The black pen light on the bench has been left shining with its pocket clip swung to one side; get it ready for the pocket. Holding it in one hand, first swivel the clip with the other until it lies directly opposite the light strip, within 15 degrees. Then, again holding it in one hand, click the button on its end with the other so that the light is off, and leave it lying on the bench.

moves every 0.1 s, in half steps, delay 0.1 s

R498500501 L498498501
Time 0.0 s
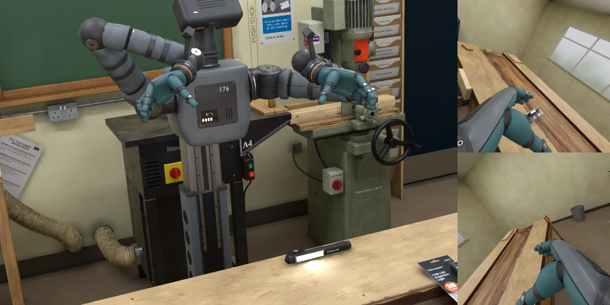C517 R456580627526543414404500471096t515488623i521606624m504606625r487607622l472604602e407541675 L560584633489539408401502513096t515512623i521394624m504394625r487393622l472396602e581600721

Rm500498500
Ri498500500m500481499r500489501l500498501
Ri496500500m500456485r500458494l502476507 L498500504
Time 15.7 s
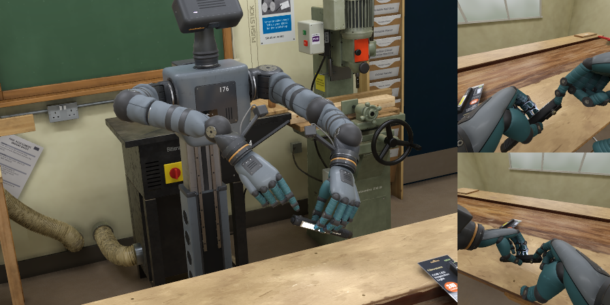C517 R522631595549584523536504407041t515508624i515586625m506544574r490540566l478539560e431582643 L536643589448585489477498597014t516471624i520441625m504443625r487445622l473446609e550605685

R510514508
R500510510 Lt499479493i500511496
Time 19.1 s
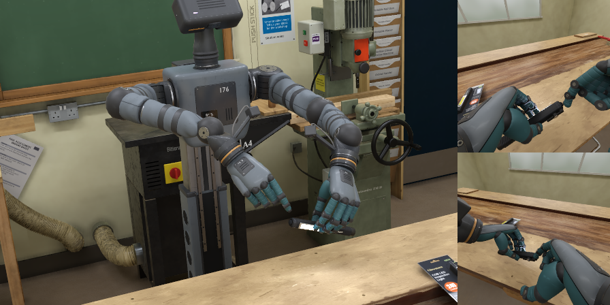C517 R516631597549584523536504407041t515508624i515586625m506544574r490540566l478539560e425580644 L536643589448585489477498597014t514472625i521442626m504443625r487444621l473446609e550605685

hold
hold
R496500501503502491500
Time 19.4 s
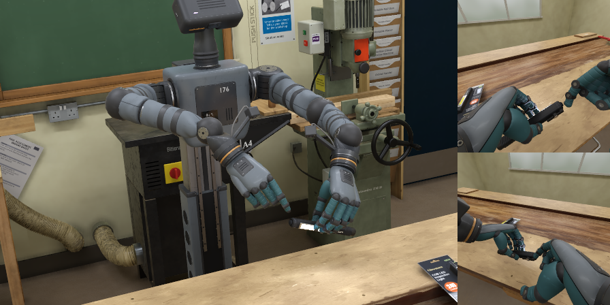C517 R516631597549584523536504407041t515508624i515586625m506544574r490540566l478539560e425580644 L536643589448585489477498597014t514472625i521442626m504443625r487444621l473446609e550605685

R490502500506502481500
R487504499509502474500
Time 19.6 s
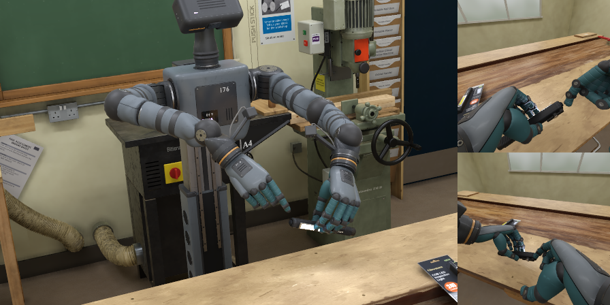C517 R516631597554581524536504407041t515508624i515586625m506544574r490540566l478539560e424581643 L536643589448585489477498597014t514472625i521442626m504443625r487444621l473446609e550605685

R485506496508502473500
R485510493508502473500
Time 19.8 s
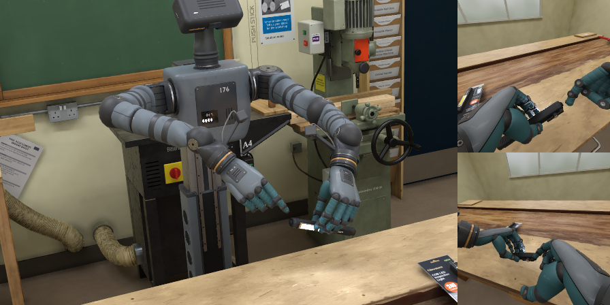C517 R515632596562574526536503407041t515508624i515586625m506544574r490540566l478539560e420585643 L536643589448585489477498597014t514472625i521442626m504443625r487444621l473446609e550605685

R487514492508502473500 Lt502478493m500505498r501504498l500499500
R490518490507504475500
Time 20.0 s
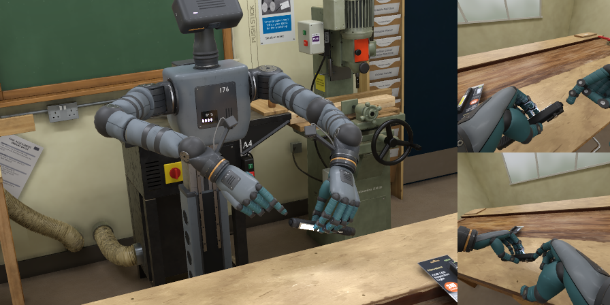C517 R513633595569567528535503406041t515508624i515586625m506544574r490540566l478539560e417590643 L536643589448585489477498597014t514472625i521442626m504443625r487444621l473446609e550605685

R496522491507502478500
R504518495504500488500
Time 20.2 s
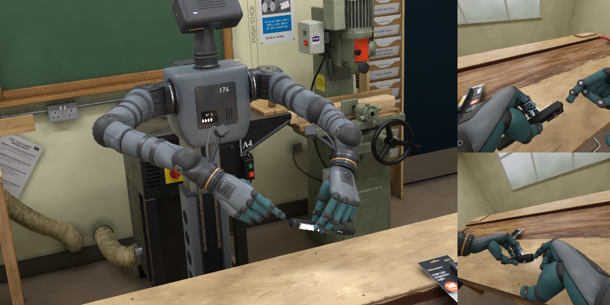C517 R513635593575559529534502406041t515508624i515586625m506544574r490540566l478539560e415596644 L536643589448585489477498597014t515472625i521442626m504443625r488445621l473445609e550605685

R511512502 Lr500503499
R516506509499502498500
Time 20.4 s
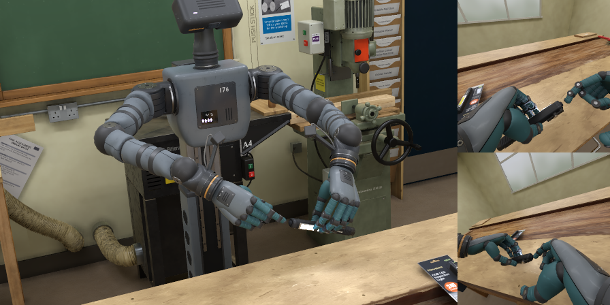C517 R513637592577556529534502406041t515508624i515586625m506544574r490540566l478539560e415601644 L536643589448585489477498597014t515472625i521442626m504443625r488445621l473445609e550605685

R515506511
R515504511500500500500
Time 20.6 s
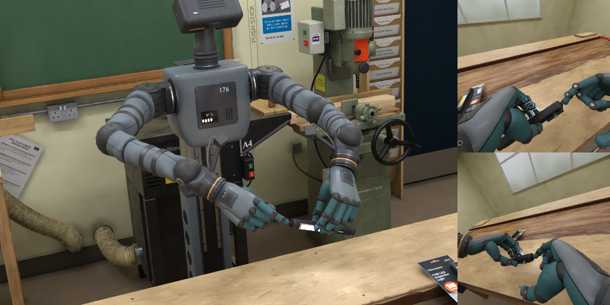C517 R515638593578556528533501406041t515508624i515586625m506544574r490540566l478539560e416602644 L536643589448585489477498597014t515472625i521442626m504443625r488445621l473445609e550605685

R514504510
R510504510i501498500
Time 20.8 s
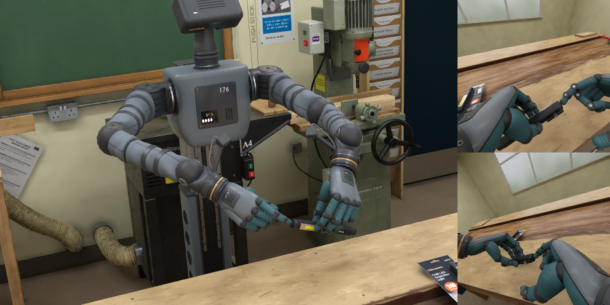C517 R516638593578555528533501406042t515508624i515587625m506544574r490540566l478539560e417602644 L537644589448585489477498597014t515472625i521442626m504443625r488445621l473445609e550605685

R504500509
R495496506
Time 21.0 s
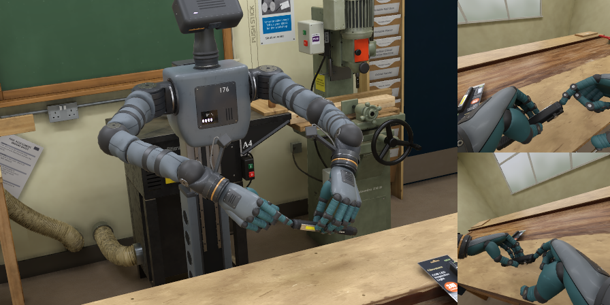C517 R516638593578555528533501406042t515508624i515586625m506544574r490540566l478539560e418602644 L537644589448585490477498597014t514472625i521442626m504443625r487445621l473445609e550605685

R485492503
R481492501
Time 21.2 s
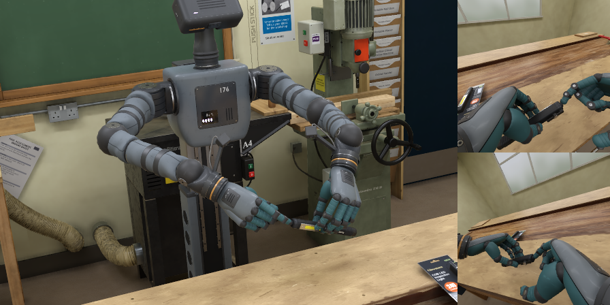C517 R515638593578556528533501406042t515508624i515586625m506544574r490540566l478539560e417602644 L537644589448585490477498597014t514472625i521442626m504443625r487444621l473445609e550605685

R479490498i500498501
R484492499i500500501
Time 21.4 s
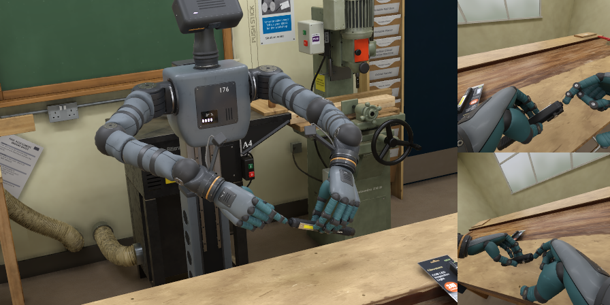C517 R513637592578556529534502406041t515508624i515585625m506544574r490540566l478539560e416602644 L536643589448585489477498597014t515472625i521442626m504443625r487445621l473445609e550605685

R494496502i500501500
R498498504
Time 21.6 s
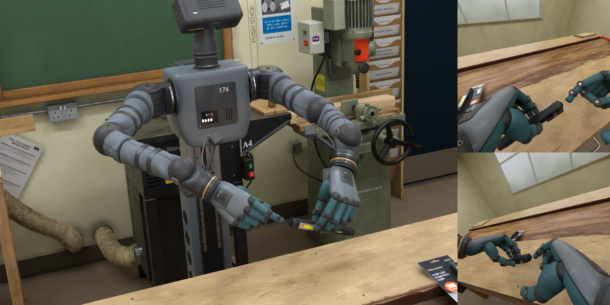C517 R512636592578556529534502406041t515508624i515585626m506544574r490540566l478539560e414602644 L536643589448585489477498597014t515472625i521442626m504443625r487445621l473445609e550605685

hold
hold
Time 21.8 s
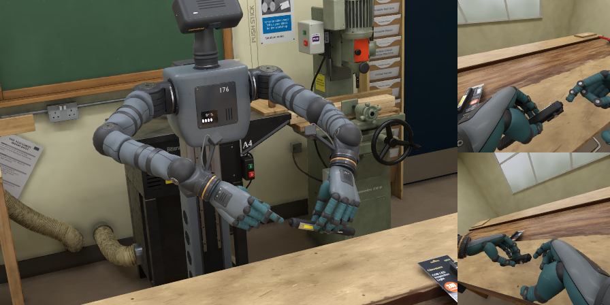C517 R511636592578556529534502406041t515508624i515586625m506544574r490540566l478539560e414602644 L536643589448585489477498597014t515472625i521442626m504443625r487445621l473445609e550605685

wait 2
R488490501t500494500i500506500 L496502512501498492500
R476484497t500488500i500511500 L491506518501498484500t503478493l500499500
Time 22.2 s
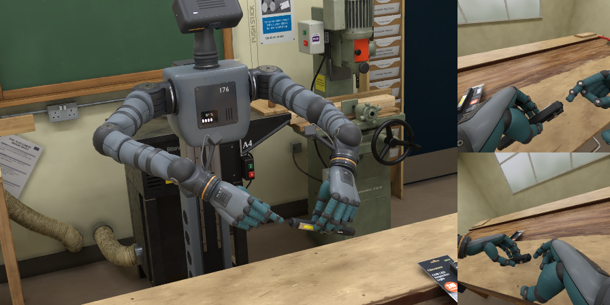C517 R511636592578556529534502406042t515508624i515586625m506544574r490540566l478539560e414602644 L536643589449585489477498597014t515472625i521442626m504443625r487445621l473445609e550605685

R465480495t500484500i500514500 L487512524502498479500e519496513
R456480496t500485498i500514498 L487520526504498475500
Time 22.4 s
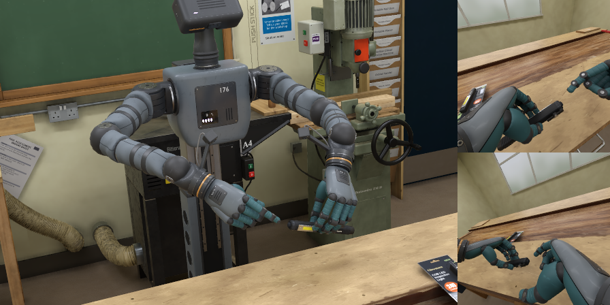C517 R508634591578556529534502406055t515500625i515595626m506544574r490540566l478539560e412602645 L535645591455589490476499597014t515472625i521442626m504443625r488445621l473445609e553605687

R451484495i500508498 L486528525505496472500
R451488495t500496499 L486536525505496472500
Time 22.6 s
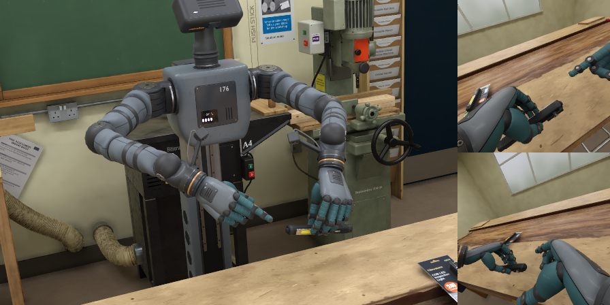C517 R502632590578556529534502406068t515490623i515604624m506544574r490540566l478539560e409601646 L534648593464593491475500597014t516472625i521442626m504443625r488445621l473444609e555604688

R449490497 L488546521504498478500
R453490499 L490552517503498483500
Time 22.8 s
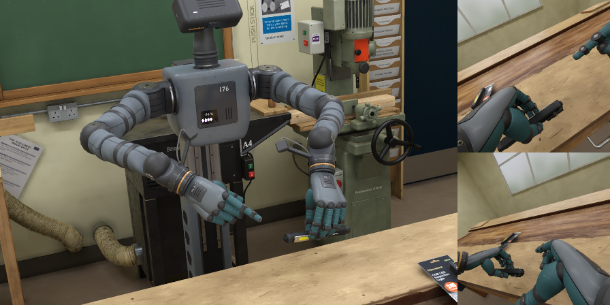C517 R497631589578556529534502406071t515488623i515604624m506544574r490540566l478539560e406602647 L533652595475596492473501596014t516472625i521442626m504443625r488445621l473444609e556605689

R461492500 L494546512503500491500
R472496502 L499532508500500497500
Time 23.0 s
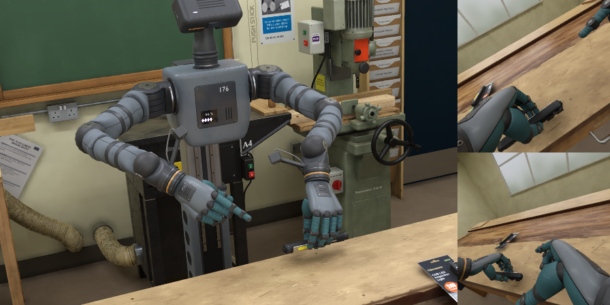C517 R492630588578556529534502406071t515488623i515604624m506544574r490540566l478539560e402602649 L532659596480598493473501596014t516472625i521442626m504443625r488445621l473444609e555606689

R482498503 L502522506
R491498504 L501512504
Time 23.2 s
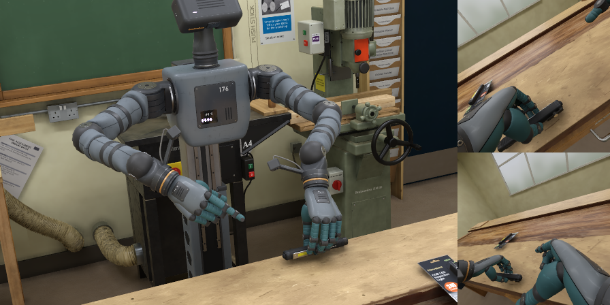C517 R489630588578556529534502406071t515488623i515604624m506544574r490540566l478539560e401602650 L532662597480598493473501596014t516472625i521442626m504443625r488445621l473444609e555608689

R495496503 L501504504
hold
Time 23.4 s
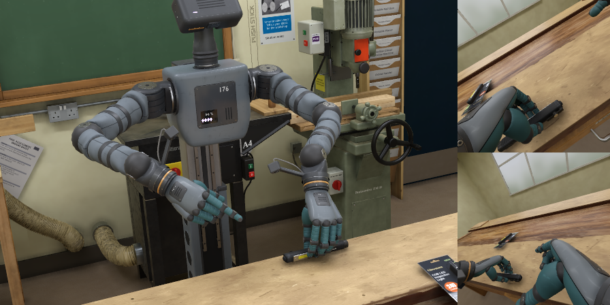C517 R488630588578556529534502406071t515488623i515604624m506544574r490540566l478539560e400602650 L532663597480598493473501596014t516472625i521442626m504443625r488445621l473444609e555609689

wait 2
Lt501478493
hold
R502498503 L504498502
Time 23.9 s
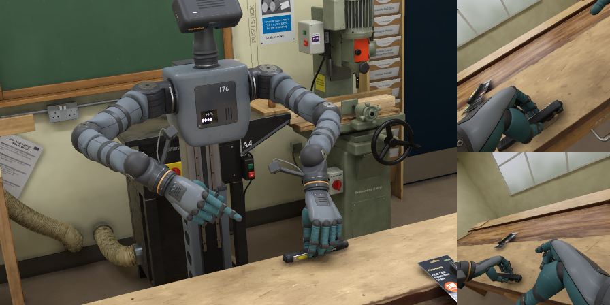C517 R487630588578556529534502406071t515488623i515604624m506544574r490540566l478539560e400602650 L532663597480598493473501596014t516472625i521442626m504443625r488445621l473444609e555609689

R505498504
L501498502
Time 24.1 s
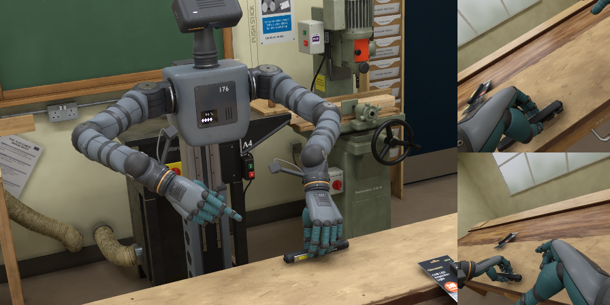C517 R488630588578556529534502406071t515488623i515604624m506544574r490540566l478539560e400602650 L533663596480598493473501596014t516472625i521442626m504443625r488445621l473444609e554609689

R501498504
hold
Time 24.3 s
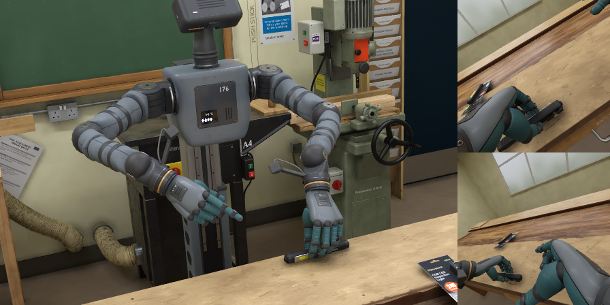C517 R488630588578556529534502406071t515488623i515604624m506544574r490540566l478539560e400602650 L533663596480598493473501596014t516472625i521442626m504443625r488445621l473444609e554609689

hold
hold
hold
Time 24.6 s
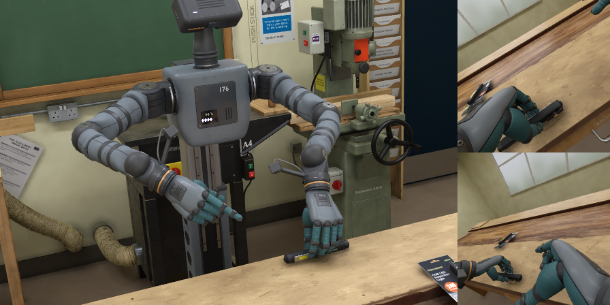C517 R488630588578556529534502406071t515488623i515604624m506544574r490540566l478539560e400602650 L533663596480598493473501596014t516472625i521442626m504443625r488445621l473444609e554609689

Lt500480494i500510497
L501500504t500491498i500504499m500502499r500501499
Lt500501500i499500500m500499500r500499500
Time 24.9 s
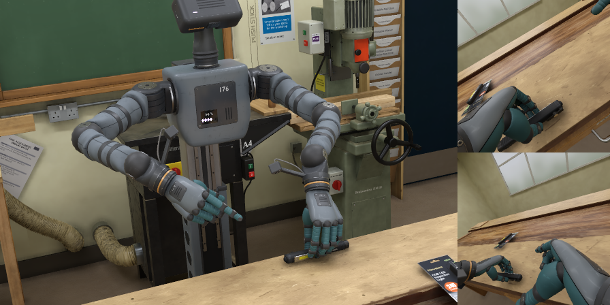C517 R488630588578556529534502406071t515488623i515604624m506544574r490540566l478539560e400602650 L533663596480598493473501596014t516472625i521441626m504443625r488445621l473444609e554609689

L499496506t500501500i500499500r500499500l500499500
L500488507t500501500i500498500m500498500r500498500l500498500
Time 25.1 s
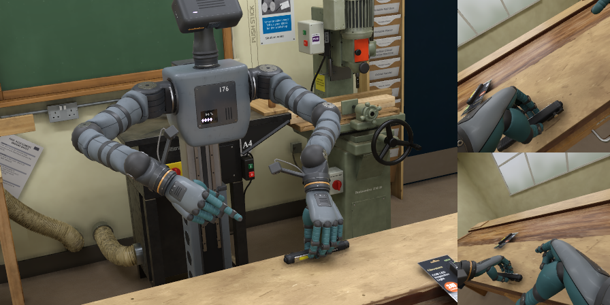C517 R488630588578556529534502406071t515488623i515604624m506544574r490540566l478539560e400602650 L533663596480598493473501596017t516474625i521441626m504442626r487444621l473444609e554609689

L505478507t500501500i500498500m500498500r500497500l500497500
L512456511497500507500t500503500i500496500m500496500r500496500l500495500
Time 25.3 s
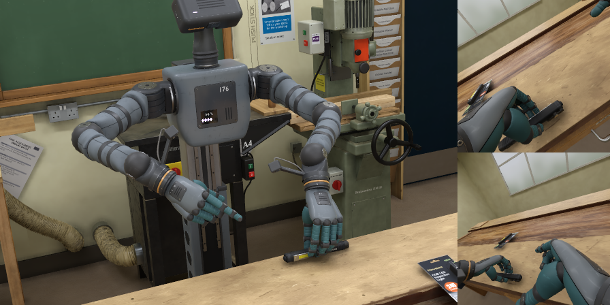C517 R488630588578556529534502406071t515488623i515604624m506544574r490540566l478539560e400602650 L533662596480598493473501596019t516474625i521439626m504441626r487443621l473443609e554609689

L521438520496500515500t500507500i500490500m500489500r500490500l501490501
L529434528493500522500t500511499i500486499m500485499r500485500l499485501e544482532
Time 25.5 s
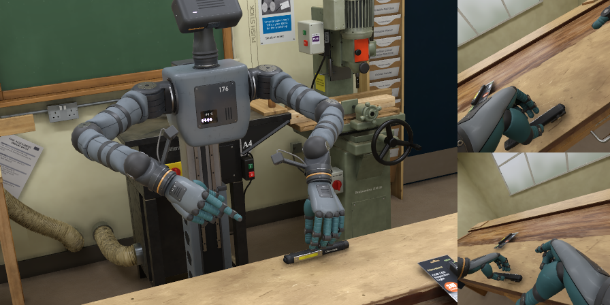C517 R488630588578556529534502406071t515488623i515604624m506544574r490540566l478539560e400602650 L534656597477597492473501596023t515476625i521437626m504439626r487440621l473439609e557607690

L536438534491500526500t500514499i500483499m500482499r500482500l499483501e547486536
L540446536492500527500t500516500i500483500m500482500r500480500l499478500
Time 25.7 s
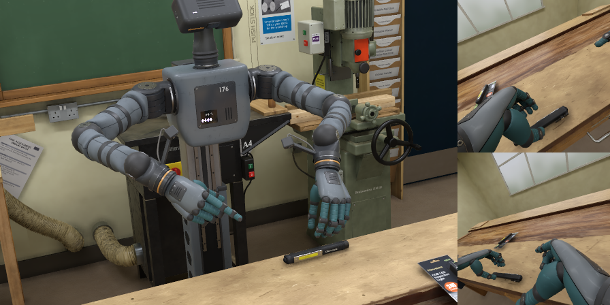C517 R488630588578556529534502406071t515488623i515604624m506544574r490540566l478539560e400602650 L537649600468594489472502596040t515483624i521427626m504428625r487430621l473429610e562605694

L540454536493500529500t500517500i500483500m500482500r500483501l500480498
L534464532494500526500t500517500i500483500m500483500r500481500l500483495
